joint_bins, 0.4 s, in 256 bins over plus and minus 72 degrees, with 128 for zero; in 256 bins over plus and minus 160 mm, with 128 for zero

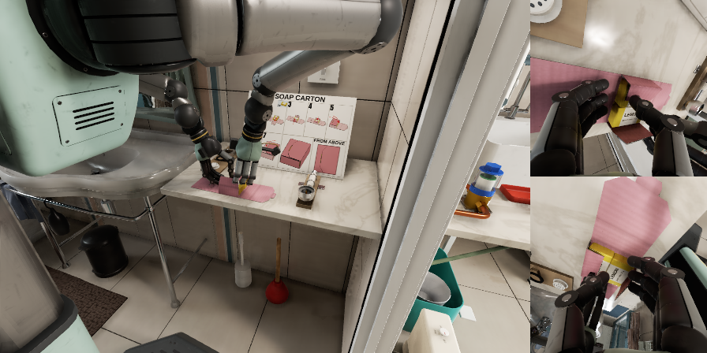R joints 94 41 -119 113 -49 -2 -55, 457 -119 924, 1 28 -96, -83 -54 -17, 26, tips 0 -23 145, 23 21 147, 0 21 146, -23 21 147. L joints 75 27 -104 103 -45 -17 -95, 483 -35 893, 14 -43 -89, 28 -84 45, 30, tips 0 25 145, 23 -23 147, 0 -23 147, -23 -23 147. Torso joints 828. Base. Camera -168 -498 1326, 79 37 -49, 43 -90 0

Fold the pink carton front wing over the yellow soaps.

127 124 125 121 131 131 125 53 128 128 128 128 128 128 128 128 128 128 128 128 128 128 128 128 128 128 128 57 128 128 128 128 128 128 128 128 128 128 128 128 127 128 128 128
